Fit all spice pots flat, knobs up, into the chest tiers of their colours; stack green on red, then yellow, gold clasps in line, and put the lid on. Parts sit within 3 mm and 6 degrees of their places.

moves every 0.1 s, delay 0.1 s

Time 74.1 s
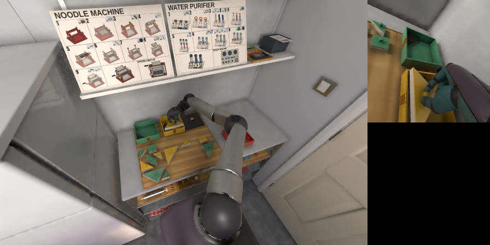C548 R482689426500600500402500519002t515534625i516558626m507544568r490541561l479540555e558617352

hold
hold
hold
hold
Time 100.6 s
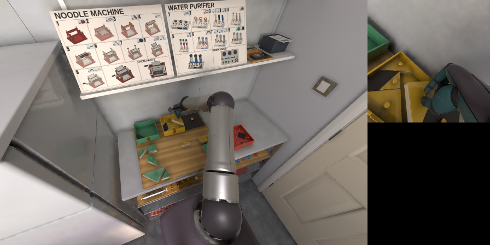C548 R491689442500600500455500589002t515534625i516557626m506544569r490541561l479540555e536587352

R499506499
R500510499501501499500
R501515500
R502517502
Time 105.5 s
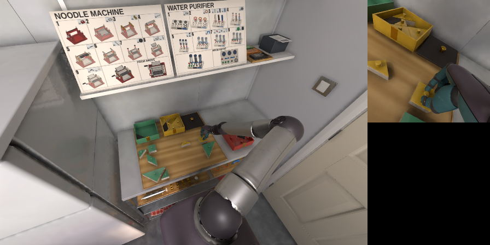C547 R536706404481598492464501593001t515535625i516559626m507543574r490540566l479539560e589594328

Rt501504498m500500497r500500497l500500498
Rt500506498i501495499l500500497
Rm500500497r500500497
Rm500500497r500501498l500501498
hold
R499496499
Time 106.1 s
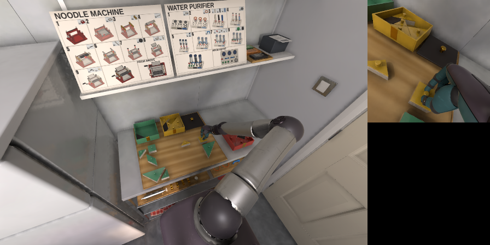C547 R536706404481598492464501593000t515536624i516559626m507544570r490540562l478539556e589594328

R499491499
R499481499
R499470500
R493462504500503500500
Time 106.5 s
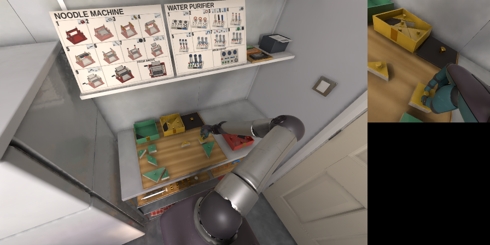C547 R536704403481598492464501593000t515536624i516559626m507544569r490541562l478540556e588592327

R482460511500507500500
R467466520500512500500
R452476531500518500500
R443485537500522500500
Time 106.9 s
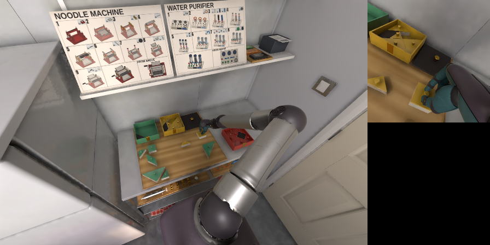C547 R531692407480598493470501595000t515536624i516559626m507544569r490541562l478540556e580580329

R439491541501524500500
R440494542501524499500
R440495542501524499500
R440495542501524499500t502505499m500500499r500501499l501500499
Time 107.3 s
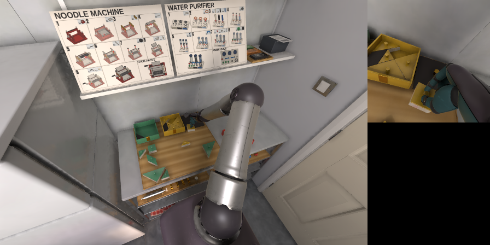C547 R513689420478598497495502600000t515536624i516559626m507544569r490541562l478540556e546570342

R438495543501525499500
R437495543502525499500
R439496541502523499500
R444498536502520499500e410556485
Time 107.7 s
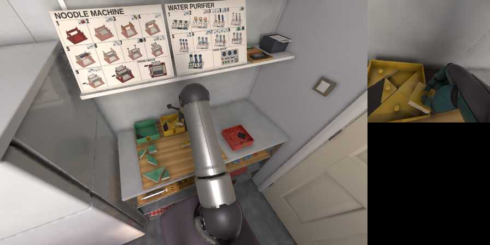C547 R496689433479598502520502598000t516536625i516559626m507544568r490541561l479540555e504574345

R458501526501515499500e441549489
R474504516501510499500e467536494
R488503507
hold
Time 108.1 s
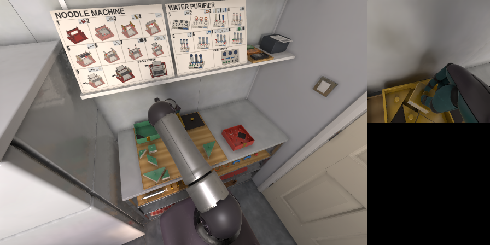C547 R478688446481598508542501591000t516536625i516559626m507544568r490541561l479540555e482589341

hold
hold
hold
hold
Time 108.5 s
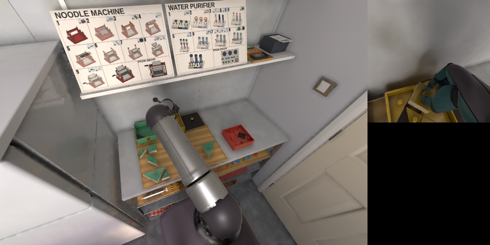C547 R477689446481598509544500590000t516536625i516559626m507544568r490541561l479540555e480591341

hold
R503499500
hold
hold
hold
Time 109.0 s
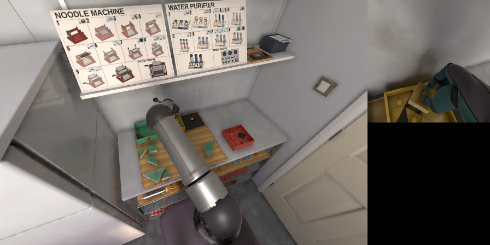C547 R477689447481598509544500590000t516536625i516559626m507544568r490541561l479540555e480591341

hold
R501501498501499499500
R501504497502497497500
R500508497
R500511498
R501514500
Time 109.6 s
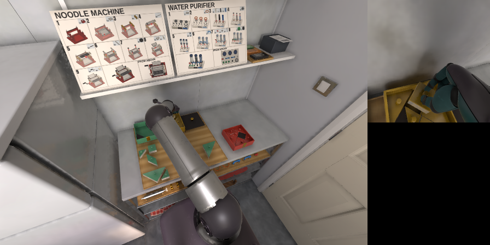C547 R477690446483598510542498591000t516536625i516559626m507544568r490541561l479540555e479592340

R501517500
R502518500
R501517500
R502512499
